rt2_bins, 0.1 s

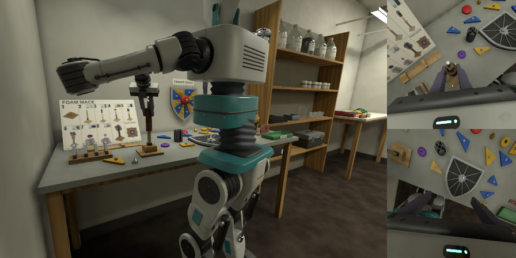R 294 -229 1077, 0 0 -100, 0 -100 0, 128. L 429 132 977, 37 -36 -86, -70 -71 0, 31. Base. Camera -383 644 1100, 67 -71 -21, -72 -69 3

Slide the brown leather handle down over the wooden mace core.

0 128 128 128 128 128 128 0 128 128 116 128 128 128 209 128 128 128
